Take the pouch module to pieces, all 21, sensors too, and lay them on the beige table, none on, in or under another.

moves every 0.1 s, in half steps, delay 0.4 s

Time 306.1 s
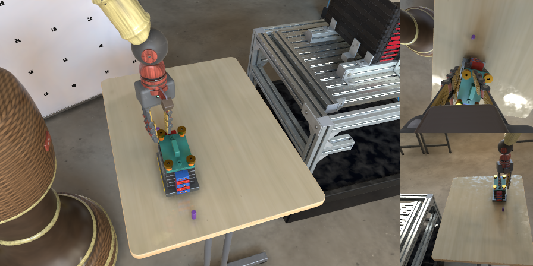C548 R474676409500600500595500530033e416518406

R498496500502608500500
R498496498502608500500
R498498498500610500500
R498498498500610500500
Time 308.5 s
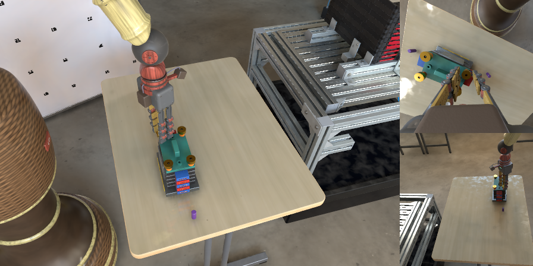C548 R474676409500600500433500574033e416519406

hold
hold
hold
hold
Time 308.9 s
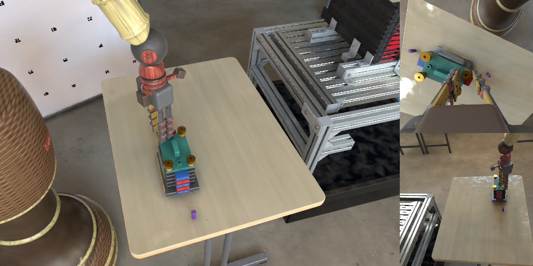C548 R474676409501600500433501574033e416519406

hold
R498496498500500500494
R498496498500492500500
R498496498500454500500
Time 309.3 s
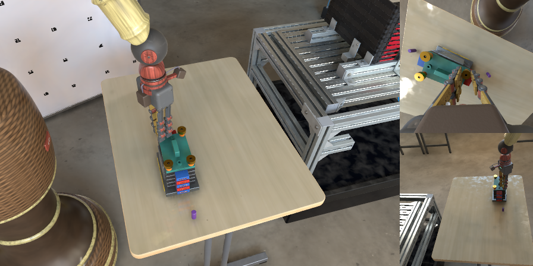C548 R474676409501600500433501574023e416519406

R498496498500414500500
R498496498498396500500
R500496498498392500500
R500496498498390500500
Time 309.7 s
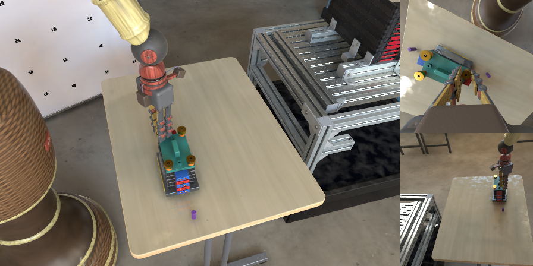C548 R474676409501600500423501563023e416519406

R500496498500390500500
R500496498500390500500
R500496500498392500500
R500494500498392500500
